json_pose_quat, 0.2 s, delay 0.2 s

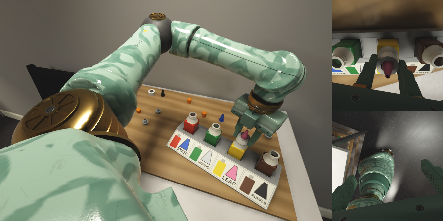R 366 -319 267, 0 1 -100, -22 -98 -1, 110. L 449 233 128, 0 1 -100, 19 -98 -1, 34. Base. Head 63 42. Camera 113 75 497, 33 66 -67, 89 -45 0
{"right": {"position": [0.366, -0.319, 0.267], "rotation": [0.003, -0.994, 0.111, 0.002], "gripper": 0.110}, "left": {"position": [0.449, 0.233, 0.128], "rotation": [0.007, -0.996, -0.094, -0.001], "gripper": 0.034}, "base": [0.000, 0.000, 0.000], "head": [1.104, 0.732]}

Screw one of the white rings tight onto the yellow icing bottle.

{"left": {"position": [0.448, 0.233, 0.128], "rotation": [0.005, -0.944, 0.329, 0.002], "gripper": 0.026}}
